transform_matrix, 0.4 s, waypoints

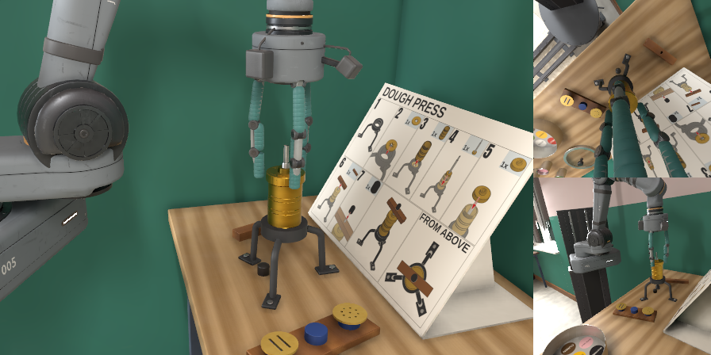R 427 252 181, 0 0 -100, -49 87 0, 62. Base. Camera 525 -483 438, -16 93 -34, 98 17 1
matrix: -0.871 -0.490 -0.002 0.427 -0.490 0.871 -0.001 0.252 0.003 0.000 -1.000 0.181; gripper: 0.062
base: 0.000 0.000 0.000

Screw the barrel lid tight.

matrix: -0.850 -0.528 -0.001 0.427 -0.528 0.850 0.000 0.252 0.001 0.000 -1.000 0.181; gripper: 0.068
